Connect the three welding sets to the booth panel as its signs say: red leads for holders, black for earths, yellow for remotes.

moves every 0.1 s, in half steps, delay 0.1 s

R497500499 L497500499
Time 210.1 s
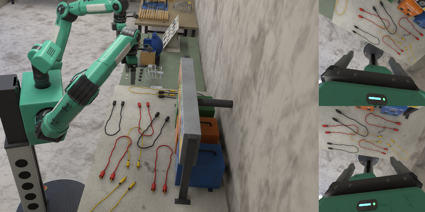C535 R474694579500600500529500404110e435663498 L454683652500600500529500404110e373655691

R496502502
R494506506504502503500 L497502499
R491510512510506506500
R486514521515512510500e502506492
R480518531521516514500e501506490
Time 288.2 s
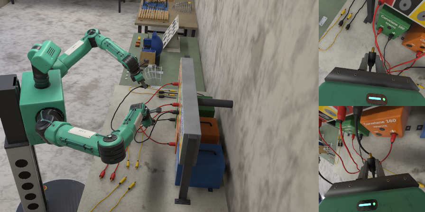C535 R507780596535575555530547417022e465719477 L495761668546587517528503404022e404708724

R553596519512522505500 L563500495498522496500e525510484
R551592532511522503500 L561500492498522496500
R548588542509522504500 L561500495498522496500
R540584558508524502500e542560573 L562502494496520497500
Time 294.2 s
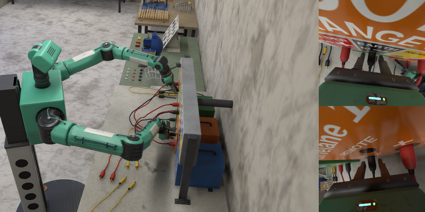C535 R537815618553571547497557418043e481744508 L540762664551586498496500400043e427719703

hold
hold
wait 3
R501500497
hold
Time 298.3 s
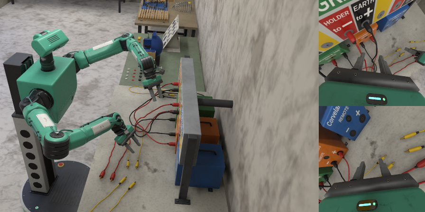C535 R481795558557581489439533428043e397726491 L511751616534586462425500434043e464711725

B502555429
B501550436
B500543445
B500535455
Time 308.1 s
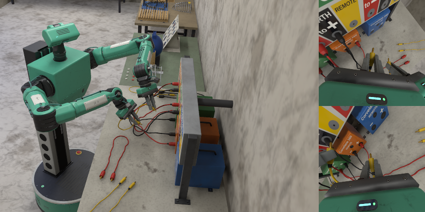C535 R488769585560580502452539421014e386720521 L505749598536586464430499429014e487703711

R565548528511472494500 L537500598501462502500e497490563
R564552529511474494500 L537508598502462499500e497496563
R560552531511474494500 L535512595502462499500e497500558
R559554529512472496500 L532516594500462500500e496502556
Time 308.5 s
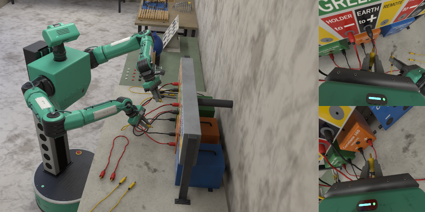C535 R502780591561577521470546417014e395730524 L514750618544586476453499412014e487702725

R560556531512472496500 L532522592500462500500e495506555
R559556534512474496500 L531528588500462500500e496510548
R559556538510474497500 L529536584500462500500e498512542
R559548541508476498500 L527538572500466500500
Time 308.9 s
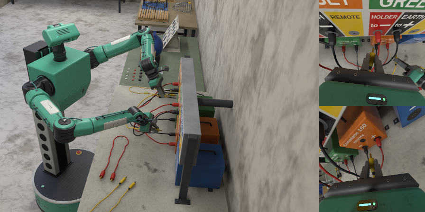C535 R514790597557573537485553416014e401739528 L520754635549586487476499403014e486703733

R553540544505480497500 L526536556500470500500
R543526534504488498500 L526528536503480501500
R531512520502494499500 L527514520502488499500
R518502508 L522506506
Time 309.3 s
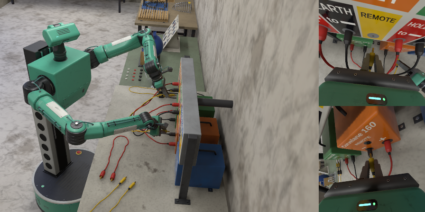C535 R526798605552571547497557418014e413751539 L528761645550586497495500400014e487707739

R511500503 L514502501
L506500499
hold
hold
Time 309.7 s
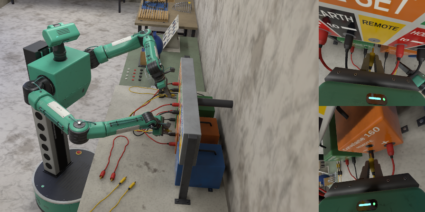C535 R527798605552571547497557418014e414752541 L530761646551586497496500400014e487707739

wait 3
R497502499 L497500499
hold
hold
R497500499
hold
R500500500 L500502500
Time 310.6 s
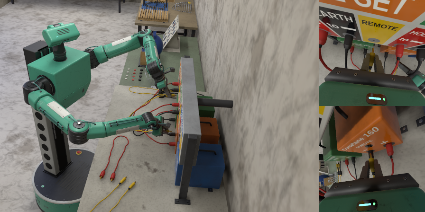C535 R527798605552571547497556418014e414752540 L530761645551586497496499400014e487707738

R512508505501498502500 L512502501499500503500
R525514509 L524504503500500504500
R527510508503498501500 L522504504
R521502505 L514502501
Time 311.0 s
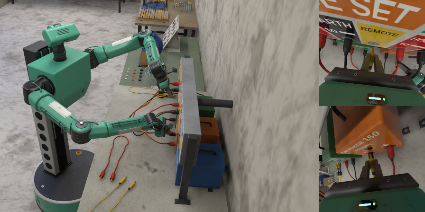C535 R532800606551571548497557418014e417754545 L534762646549587497496499400014e487708738

R516500500500500500500 L509498500
R516500500 L513498500e501498493
R518500499 L519500501e501498493
R520502498 L520502498e502502492
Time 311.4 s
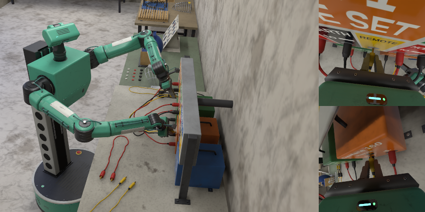C535 R535800606550572549498557418014e420755549 L537762645549587497495500400014e487708737

L513502500e502502495
R510502497
hold
hold
R512502498 L512502501
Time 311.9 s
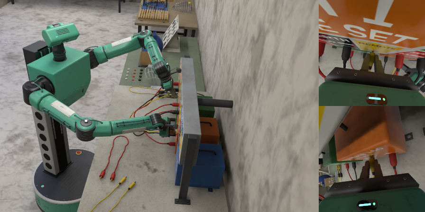C535 R537800606550572549498557418014e421755550 L538762645549587497495499400014e488708736

R521500498 L521502500
R528500496 L527502499
R532502496 L527502499
L524502498
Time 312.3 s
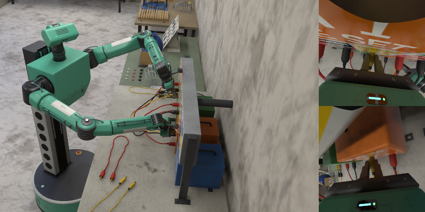C535 R538799606549572549498557418014e423756554 L540762645547588498495500400015e488709735

R520502498 L522502499
R506502499e491492487 L509502500
R493502499e484490475 L496502500
R490502499 L494502501
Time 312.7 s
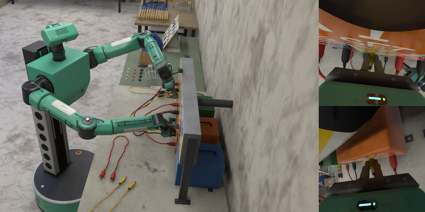C535 R538799606549572549497557418014e423755553 L540762645547588498495500400015e488709735

hold
L496502502
hold
R493502499500500500522 L496502502500500500521
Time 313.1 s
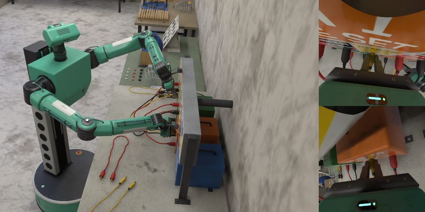C535 R538799606551571548497558418014e422754550 L540762645549587497495499400014e488709737

hold
hold
R498500501 L497500499
hold
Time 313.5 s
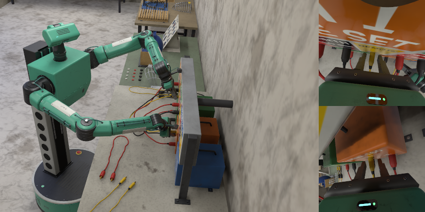C535 R537799606551571548497558418036e421754550 L539762645549587497495499400035e488709737

hold
hold
R484482488 L484478500
R470464473500502500500 L470456500
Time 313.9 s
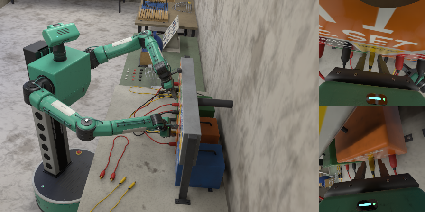C535 R537799606551571548497558418036e421754550 L539762645549587497495499400035e488709737

R455446454500508500500 L457442492500506500500
R447442444498514501507 L447444481500514500508e488470499
R444448435498524501500 L446464468500522500500e492476493
R445460432498532501500 L447482456500530500500
